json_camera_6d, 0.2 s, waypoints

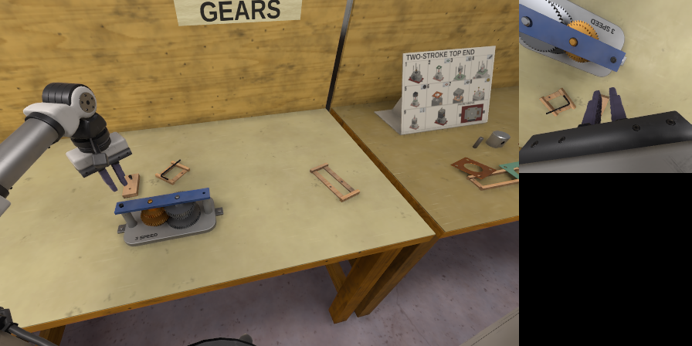R -360 26 616, 0 73 68, -66 51 -55, 15. Base. Camera 556, 0 -73 -68
{"arm": {"position": [-0.360, 0.026, 0.616], "rotation": [0.751, 0.450, -0.484, -0.661, 0.512, -0.549], "gripper": 0.015}, "base": [0.000, 0.000, 0.000]}

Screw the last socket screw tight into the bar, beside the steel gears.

{"arm": {"position": [-0.371, 0.012, 0.641], "rotation": [0.954, 0.211, -0.211, -0.298, 0.654, -0.695], "gripper": 0.015}, "base": [0.000, 0.000, 0.000]}
